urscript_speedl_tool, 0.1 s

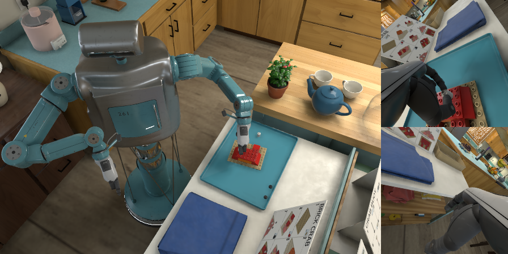R -367 1147 639, 0 100 0, 35 0 -94, 54, tips 15 0 124, 16 95 125, 6 43 74. L 163 1248 852, 0 100 -3, -4 3 100, 4, tips 18 -33 107, 20 -58 108, 6 -45 64. Base. Camera 2130, -4 78 62, 100 6 0

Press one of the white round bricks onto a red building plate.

speedl(in_tool([0.000, 0.000, 0.000, 0.00, 0.00, 0.00]), a=5) # right
rq_move(109) # right
set_thumb([0.000, 0.000, 0.000]) # right
set_index([0.000, 0.000, 0.000]) # right
set_middle([0.000, 0.000, 0.000]) # right
speedl(in_tool([-0.039, 0.048, 0.029, 0.00, 0.00, 0.00]), a=5) # left
rq_move(255) # left
set_thumb([0.000, 0.000, 0.000]) # left
set_index([0.000, 0.000, 0.000]) # left
set_middle([0.000, 0.000, 0.000]) # left
set_base([0.000, 0.000, 0.00])
